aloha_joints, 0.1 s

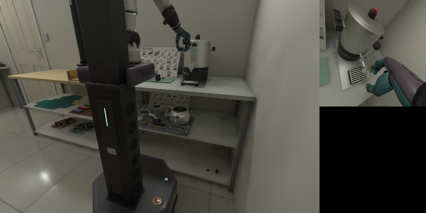R joints 19 4 2 119 -37 31 57, 448 -169 1030, -3 -1 -100, 69 -73 -2, 35, tips 15 23 124, 23 72 125, 6 74 125, -10 40 66, -21 39 60. Torso joints 664. Base. Camera -598 -419 1044, 86 35 -37, 37 -93 -2
[0.331, 0.070, 0.029, 2.070, -0.648, 0.539, 0.988, 0.37, 0.015, 0.023, 0.124, 0.023, 0.072, 0.125, 0.006, 0.074, 0.125, -0.010, 0.040, 0.066, -0.021, 0.039, 0.060, 0.664, 0.000, 0.000, 0.000]

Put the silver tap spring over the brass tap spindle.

[0.330, -0.036, 0.047, 2.157, -0.456, 0.459, 0.659, 0.35, 0.015, 0.026, 0.124, 0.023, 0.071, 0.125, 0.006, 0.072, 0.125, -0.010, 0.040, 0.065, -0.021, 0.039, 0.059, 0.664, 0.000, 0.000, 0.000]
